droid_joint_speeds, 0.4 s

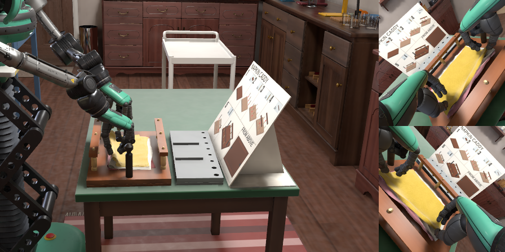R joints 6 85 -43 119 34 -30 45, 357 -319 834, -1 -1 -100, 97 25 -1, 13, tips 13 22 124, 20 50 123, 5 50 122, -10 38 59, -21 37 55. L joints 35 8 -73 97 7 -77 57, 353 -136 839, -4 -3 -100, -93 36 3, 12, tips 11 -27 124, 21 -54 125, 4 -54 125, -10 -38 58, -21 -37 55. Torso joints 324. Base. Camera 365 -1682 1406, 13 93 -34, 99 -13 3

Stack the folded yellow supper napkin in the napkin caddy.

[0.03, 0.03, 0.03, 0.01, 0.28, -0.07, -0.21, 0.86, 0.000, 0.000, 0.000, 0.000, 0.000, 0.000, 0.000, 0.000, 0.000, 0.000, 0.000, 0.000, 0.000, 0.000, 0.000, 0.01, -0.01, 0.04, 0.05, 0.06, -0.08, -0.03, 0.88, 0.000, 0.000, 0.000, 0.000, 0.000, 0.000, 0.000, 0.000, 0.000, 0.000, 0.000, 0.000, 0.000, 0.000, 0.000, 0.000, 0.000, 0.000, 0.000]
